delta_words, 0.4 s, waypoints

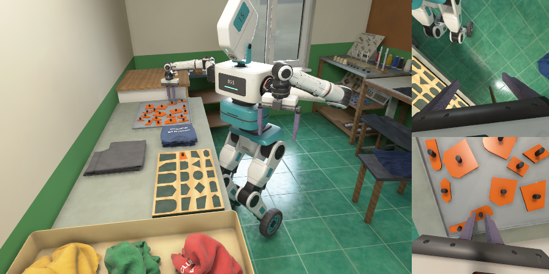R -297 709 2026, 0 100 0, -98 0 22, 27. L 268 515 993, 0 100 0, 88 0 -48, 128. Base. Camera 1529, -2 46 89, 100 4 0

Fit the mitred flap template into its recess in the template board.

R left 1 down 15 tipaway 0 L right 0 B500500500
